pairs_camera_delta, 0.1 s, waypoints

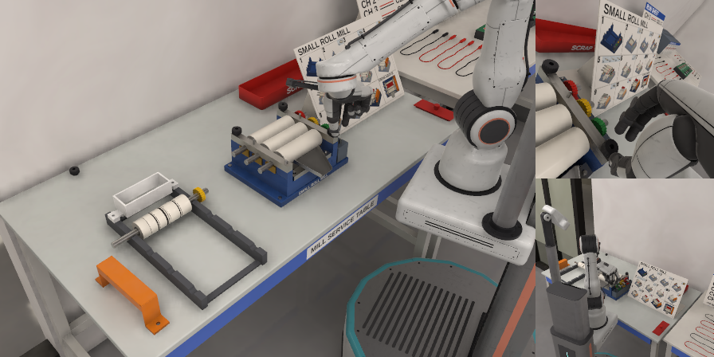R 192 -143 1475, 5 71 70, 35 -67 65, 31, tips 22 45 175, 34 97 178, 9 97 178, -14 57 93, -30 55 84. Base. Camera 1762, 0 -78 -63

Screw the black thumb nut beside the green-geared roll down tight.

position x=-13 y=+0 z=+2 rotation rx=+0.0 ry=+0.0 rz=+0.3 grip=-2 thumb thumb_x=+14 thumb_y=+1 thumb_z=+0 middle middle_x=+0 middle_y=+0 middle_z=+0 ring ring_x=+0 ring_y=+0 ring_z=+0 little little_x=+0 little_y=+0 little_z=+0 | base forward=+0 left=+0 turn_left=+0.0
